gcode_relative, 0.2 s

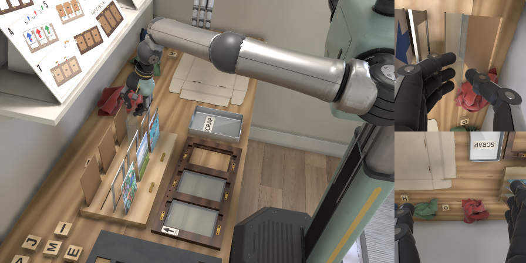R 530 -281 408, 0 0 -100, 0 100 0, 126, tips 0 -75 145, 23 74 147, 0 74 147, -23 74 147. L 716 -16 164, 25 -1 -97, 97 -4 25, 13, tips 0 16 145, 23 -15 147, 0 -15 146, -23 -15 146. Base. Camera 414 912 963, 6 -73 -68, -99 -15 8

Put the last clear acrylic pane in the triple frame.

T2 G91 G1 X-0.1 Y-0.1 Z-5.6 A0.0 B0.0 C0.0 S12.9
